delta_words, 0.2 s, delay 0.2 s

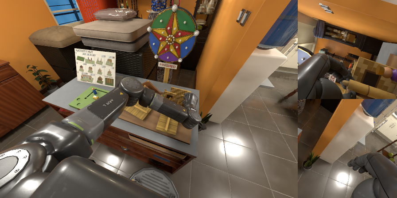R 502 147 145, 0 100 0, 50 0 87, 96, tips 15 -12 123, 21 106 124, 4 106 125, -13 107 122, -28 104 102. L 240 487 444, -15 66 73, -64 50 -58, 10, tips 15 -34 124, 23 -60 125, 6 -58 125, -10 -40 60, -21 -40 54. Base. Head 20 46. Camera 608, -1 73 68, 100 1 0

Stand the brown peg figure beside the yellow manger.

R right 0 L left 14 up 75 away 3 ccw 1 close 10t501491498i499504499m500504498r500499497l500500498 E500500
